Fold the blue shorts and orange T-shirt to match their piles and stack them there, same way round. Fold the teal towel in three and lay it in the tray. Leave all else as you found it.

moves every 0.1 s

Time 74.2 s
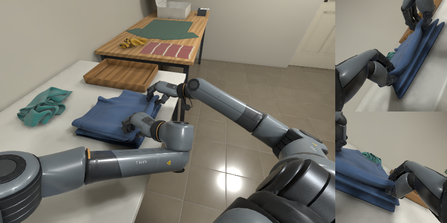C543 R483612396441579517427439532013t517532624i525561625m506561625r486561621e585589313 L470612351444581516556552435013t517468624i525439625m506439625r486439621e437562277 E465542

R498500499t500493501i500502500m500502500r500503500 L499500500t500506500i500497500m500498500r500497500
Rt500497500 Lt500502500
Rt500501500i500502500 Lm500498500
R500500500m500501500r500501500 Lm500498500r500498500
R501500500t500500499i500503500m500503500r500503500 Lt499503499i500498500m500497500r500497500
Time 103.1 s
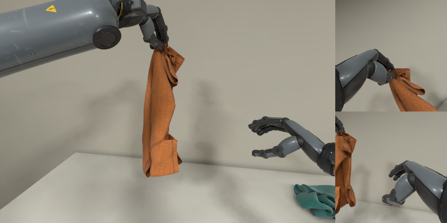C518 R559547349434546559525439575058t517509624i527584625m506584625r484584621e623588235 L496487369534571561465570438000t517456621i524442625m506443624r487450621e405516279 E498517

R483483500509503513500t500505500i500498500
R481483500509502513500t500502500m500498500r500498500
R481484499509502513500t500505500i500497500m500498500
R480485498509502513500t500499500i500499500m500499500r500498500e464539527
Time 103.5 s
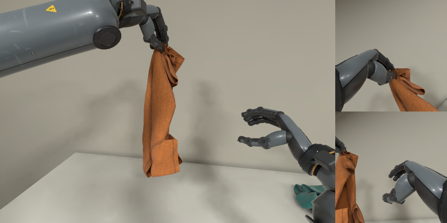C518 R551539349429523567541436566053t517513624i527582625m506582625r484582621e612606247 L496487369534571561465570438000t517456621i524442625m506443624r487450621e405516279 E498517

R480486497509503513500t500504500i500498500m500499500e460535526
R480486496508503513500t500499500i500500499r500498500e455532524
R480486496508502512500t500504500i500497500m500498500
R479486495508502512500t499500500i500499500m500498500r500498500
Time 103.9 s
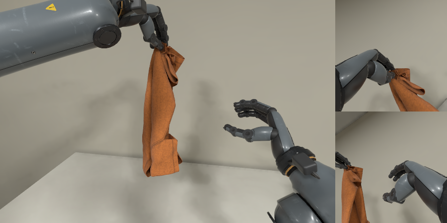C518 R542532348429501571555438556049t517514624i527580624m506581625r484580621e592620257 L496487369534571561465570438000t517456621i524442625m506443624r487450621e405516279 E498517

R479487495508502511500t500504500i500498500r500499500
R501501501500500500500t500499500i500499500r500499500
Rt501503500i500498500m500499500r500499500
R501500501500500500500t500503500i500498500m500498500
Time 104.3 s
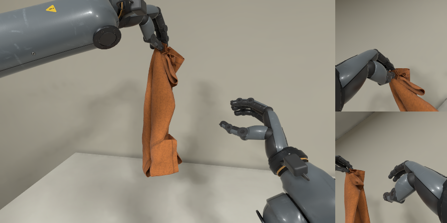C517 R540531348430497571557438554046t517516624i526578625m506579625r485579621e589622260 L496487369534571562465570438000t517456621i524442625m506443624r487450621e405516280 E498517

Ri500498500
hold
hold
Re509495498
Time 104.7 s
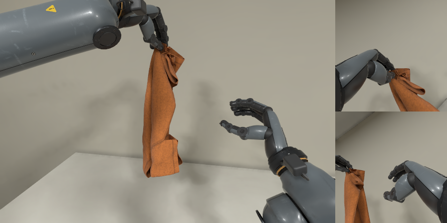C517 R540531348430498571557438554041t517519624i526576625m506578625r485579621e589622260 L496487369534571562465571438000t517456621i524442625m506443624r487450621e405516280 E498517

Re515492497
Re515491497
R500500499
L500499498
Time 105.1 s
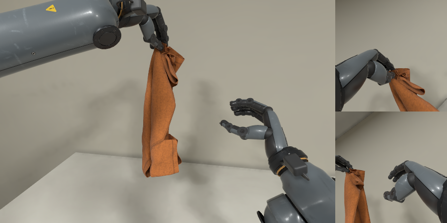C518 R540531348430498571557438554041t517519624i526576625m506578625r485579621e594619258 L496487369534571561465570438000t517456621i524442625m506443624r487450621e405516279 E498517

hold
L501500501
Rt500496500i500502500m500501500
hold
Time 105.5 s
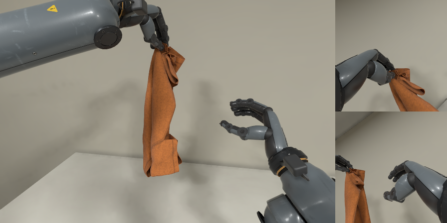C518 R540531348430498571557438554041t517519624i526576625m506578625r485579621e594619258 L496487369534571561465570438000t517456621i524442625m506443624r487450621e405516279 E498517

hold
hold
hold
hold
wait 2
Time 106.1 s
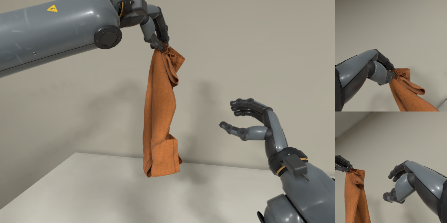C518 R540531348430498571557438554046t517515624i526578624m506579625r485579621e594619258 L496487369534571561465570438000t517456621i524442625m506443624r487450621e405516279 E498517

hold
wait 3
Re498499496 Le498498500
Re497497493 L500501499e496495499
Re495496490 Le495494499
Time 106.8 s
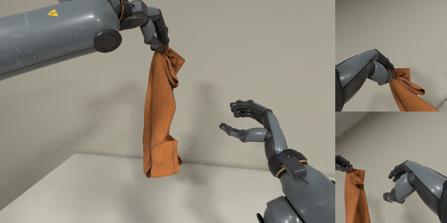C518 R540533348430498571557438554046t517515624i526578624m506579625r485579621e593620256 L496489369534571561465570438000t517456621i524442625m506443624r487450621e404516279 E498517

Re494496489 Le495493500
R500501500e493495487 Le495491500
Re492493485 Le494490499
Re491492483 Le494489500
